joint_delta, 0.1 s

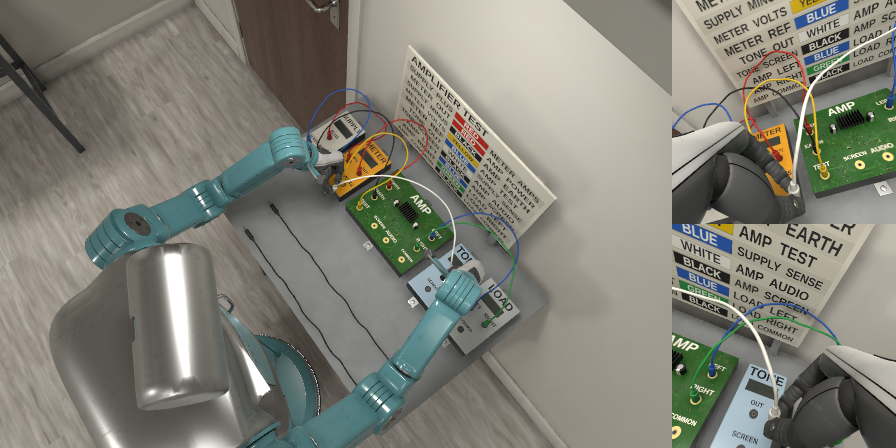R joints 48 3 -14 87 15 -98 36, 585 -130 174, -15 32 -94, 96 -19 -22, 0, tips 15 37 124, 16 58 126, 6 45 63. L joints 35 20 -13 112 27 -105 45, 504 208 174, -12 -32 -94, -94 -26 21, 1, tips 15 -36 125, 16 -58 125, 7 -45 65. Torso joints 340. Base. Camera 183 -246 1348, 21 29 -93, 81 -59 0

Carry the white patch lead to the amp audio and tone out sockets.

R503527509464587576503500t501513496i502485495m500500500 L484448494499499547526499t501494498i501507499m500500500 B500500500
